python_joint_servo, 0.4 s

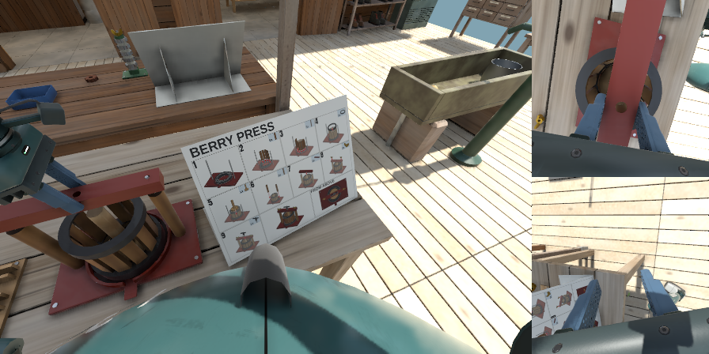R joints 142 104 -111 121 -91 102 74, 337 -460 305, 35 0 -94, -77 -57 -28, 52. L joints 91 90 -83 126 100 -86 146, 342 340 227, 9 -19 -98, -94 -35 -2, 38. Torso joints 377. Base. Head 0 49. Camera 108 0 543, 66 0 -75, 0 -100 0
right.servo_j([2.485, 1.821, -1.944, 2.120, -1.595, 1.787, 1.286])
right.gripper.move(0.052)
left.servo_j([1.588, 1.565, -1.450, 2.193, 1.752, -1.501, 2.557])
left.gripper.move(0.038)
torso.move(0.377)
base.move(0.000, 0.000, 0.000)
head.move(0.000, 0.848)

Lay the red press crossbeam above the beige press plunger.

right.servo_j([2.485, 1.823, -1.943, 2.121, -1.596, 1.787, 1.284])
left.servo_j([1.563, 1.573, -1.464, 2.202, 1.730, -1.467, 2.551])
left.gripper.move(0.000)
